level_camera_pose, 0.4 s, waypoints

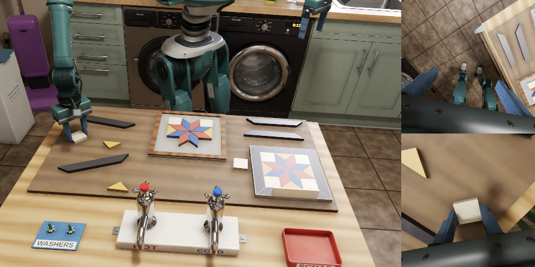R -372 712 888, 0 100 0, -73 0 -69, 44. L 423 436 1192, 0 100 0, -72 0 -69, 110. Base. Camera 1546, 3 61 79, 100 -5 0
R407678472500600500427500431044 L606609548500600500428500431110 B500500500

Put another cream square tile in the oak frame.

R414672472500600500433500426040
